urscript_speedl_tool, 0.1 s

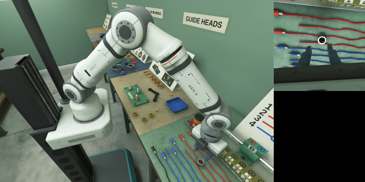R 237 556 296, 0 100 0, 54 0 -84, 40. Base. Camera 637, -4 59 80, 100 6 0

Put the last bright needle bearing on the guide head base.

speedl(in_tool([0.002, 0.001, 0.077, 0.00, 0.00, 0.00]), a=5)
rq_move(162)
set_base([0.000, 0.000, 0.00])
